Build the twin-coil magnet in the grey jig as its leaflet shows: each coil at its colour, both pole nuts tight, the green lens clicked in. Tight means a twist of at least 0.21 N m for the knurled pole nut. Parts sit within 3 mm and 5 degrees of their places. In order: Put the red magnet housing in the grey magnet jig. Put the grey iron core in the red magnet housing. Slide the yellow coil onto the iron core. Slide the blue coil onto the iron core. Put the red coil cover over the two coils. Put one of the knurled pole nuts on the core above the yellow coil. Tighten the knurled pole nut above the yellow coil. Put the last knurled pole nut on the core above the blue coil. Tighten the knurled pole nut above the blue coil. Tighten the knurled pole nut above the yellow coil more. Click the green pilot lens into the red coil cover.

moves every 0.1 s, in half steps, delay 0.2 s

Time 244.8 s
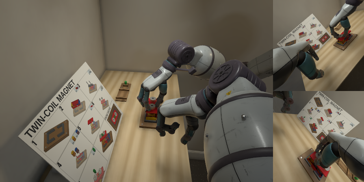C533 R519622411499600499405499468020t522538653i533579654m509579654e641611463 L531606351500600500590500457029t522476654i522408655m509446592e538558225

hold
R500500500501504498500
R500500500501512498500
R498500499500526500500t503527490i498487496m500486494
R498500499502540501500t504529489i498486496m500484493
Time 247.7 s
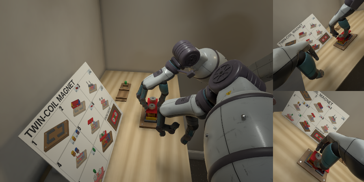C533 R519619411499600500400499496036t521530653i534586654m509587654e638615457 L531606351500600500590500457029t522476654i522408655m509446592e538558225

R500468500
R500480500
R500490500
hold
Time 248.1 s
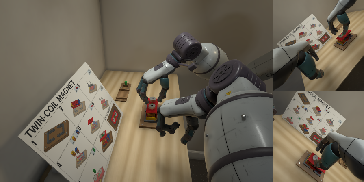C533 R519612411499600500400499496036t521530653i534586654m509587654e635613458 L531606351500600500590500457029t522476654i522408655m509446592e538558225

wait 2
Rt500499501i499503501m500499500
Rt500490502i498513503m499490495
Rt500475502i494524502m498477474
Rt501468500i494535499m499470452
Rt501468497i491529496m501480450
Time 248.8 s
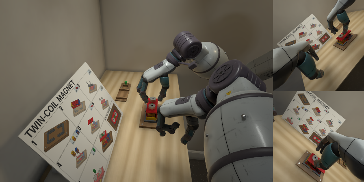C533 R519612411499600500400499496043t521524654i532594657m508580651e635613458 L531606351500600500590500457029t522476654i522408655m509446592e538558225

Rt501479497i493518496m501494471
Rm501498489
Rm500500494
Rt500499500
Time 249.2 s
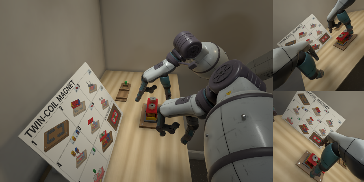C533 R519612411499600500400499496083t522488652i523627654m508555598e635613458 L531606351500600500590500457029t522476654i522408655m509446592e538558225

R496502507t500503501i500497501m500500497
R490502520t500507502i500494502
R480502544t500510501i500491501
R469504570500502500500t499511501i499490501
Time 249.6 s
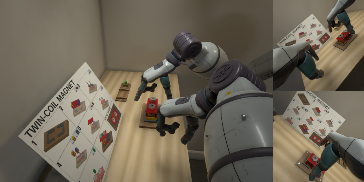C533 R519612412499600500400499496083t522488652i522628653m508554593e635612458 L531606351500600500590500457029t522476654i522408655m509446592e538558225

R459506595500504500500t499510500i499490500
R451508613500506500500t500510500i500490500
R445508626500508500500t500509500i500490500
R442510626500508500500t500509500i500490500
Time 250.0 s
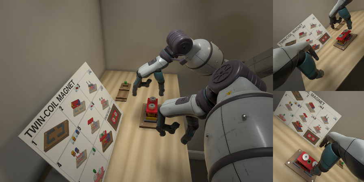C533 R511613428500600500400500497062t521501654i521614655m508554593e634608464 L531606351500600500590500457029t522476654i522408655m509446592e538558225

R445512626500510500500t500509500i500489500
R445512626502512501500t500508500i500489500
R445516626501512503500t500508500i500489500
R444520623501512503500t500508500i501490500
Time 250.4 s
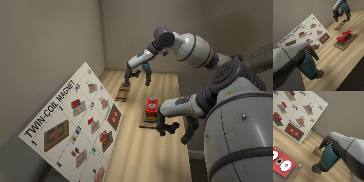C533 R500616455501600500400501504044t521513654i521601655m508554593e629602468 L531606351500600500590500457029t522476654i522408655m509446592e538558225

R449524612502512501500t500509500i501489500
R457528595502510501500t500509500i501494500
R468530569503508502500t500510500i501495500
R480532541t500503499i500494499
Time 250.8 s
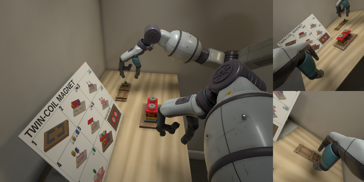C533 R488620480501600499401501512028t521523654i522588655m508554593e621596469 L531606351500600500590500457029t522476654i522408655m509446592e538558225

R490528520t501512497i502484497m500500497
R497522505502502501500t500502500i500499500m500501500
R500512500t500505499i500498499m500501500
Rt500498501i499508501m500500502
